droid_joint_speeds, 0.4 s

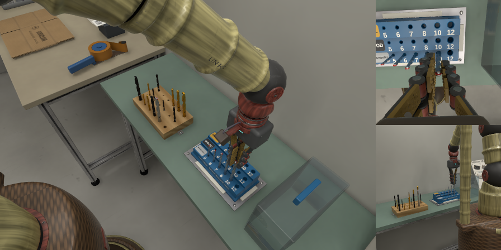R joints 2 17 27 89 0 48 -15, 617 -17 1012, -1 0 -100, 23 -97 0, 8. Torso joints 261. Camera 360 -275 1576, 25 59 -77, 92 -40 -1

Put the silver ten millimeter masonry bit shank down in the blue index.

[0.00, 0.06, -0.09, 0.06, 0.00, -0.03, 0.00, 1.00, 0.000]
